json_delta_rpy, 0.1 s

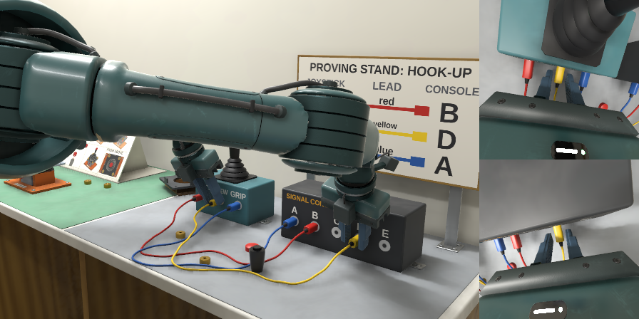R 618 -315 54, 39 16 -91, 0 -98 -17, 26. L 622 48 55, 39 -17 -91, -1 -98 18, 26. Base. Camera -186 -717 406, 74 63 -23, 65 -76 0

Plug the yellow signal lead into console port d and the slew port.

{"right": {"position": {"x": -0.8, "y": -0.3, "z": 3.5}, "grip": 0.32}, "left": {"position": {"x": -2.3, "y": 0.4, "z": 4.0}, "grip": 0.32}}
